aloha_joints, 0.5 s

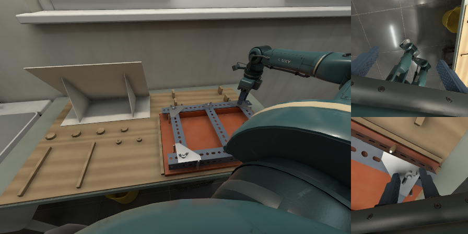R joints 49 98 -60 81 -83 80 -25, 311 -643 91, -1 0 -100, 14 -99 0, 37. L joints 170 85 -134 125 -64 115 -98, 278 366 289, 1 0 -100, 62 -78 1, 110. Torso joints 417. Base. Head -39 43. Camera 94 -52 481, 57 -46 -68, -63 -78 0
[2.971, 1.486, -2.344, 2.181, -1.113, 2.010, -1.714, 1.00, 0.848, 1.718, -1.049, 1.408, -1.444, 1.401, -0.434, 0.33, 0.417, 0.000, 0.000, 0.000, -0.680, 0.750]

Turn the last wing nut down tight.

[2.971, 1.487, -2.345, 2.182, -1.113, 2.010, -1.714, 1.00, 0.875, 1.716, -1.072, 1.410, -1.454, 1.407, -1.617, 0.00, 0.418, 0.000, 0.000, 0.000, -0.680, 0.750]
